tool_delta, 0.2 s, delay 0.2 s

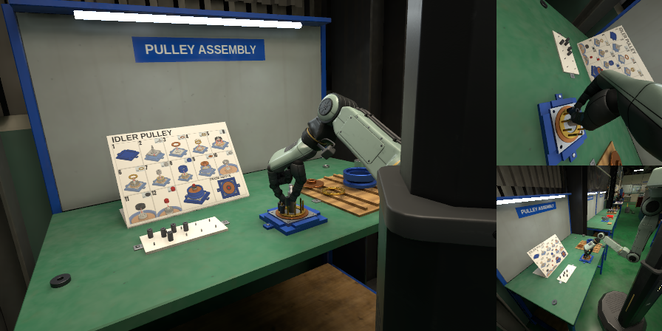R 87 274 759, 4 97 24, -94 -4 33, 1, tips 20 42 148, 22 70 150, 8 54 76, -13 52 68. Base. Camera 352, -2 23 97, 100 7 0

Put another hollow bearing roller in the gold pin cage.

R501500505500500500499t501509497i501491497m500500500r500500500 B500500500
